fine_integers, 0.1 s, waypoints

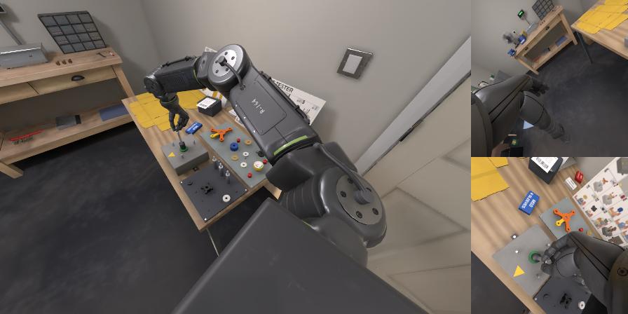R 642 -281 176, 1 46 -89, 0 -89 -46, 0, tips 13 32 104, 20 45 104, 5 39 102, -9 36 48, -19 35 44. L 501 203 342, 0 0 -100, -100 0 0, 81, tips 13 10 103, 18 -89 104, 3 -90 105, -11 -90 102, -24 -88 86. Base. Head -48 49. Camera 105 -57 593, 44 -49 -75, -74 -67 0
64243,-28124,17649,-26627,38,-95,0,1340,3242,10357,2025,4535,10419,463,3896,10160,-882,3585,4844,-1873,3478,4404,50087,20306,34189,22218,-22184,-1,8060,1263,1034,10330,1774,-8905,10425,335,-8954,10524,-1055,-9011,10210,-2367,-8788,8574,0,0,0,-8383,8465

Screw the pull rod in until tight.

64381,-28433,17557,-26491,3672,-868,1361,1253,2520,10453,2021,5367,10506,559,5367,10543,-885,3399,5389,-1768,3289,4853,50156,20246,34159,22225,-22189,-6,8060,1263,1034,10330,1774,-8905,10425,335,-8954,10524,-1055,-9011,10210,-2367,-8788,8574,-18,11,-1,-8223,8486
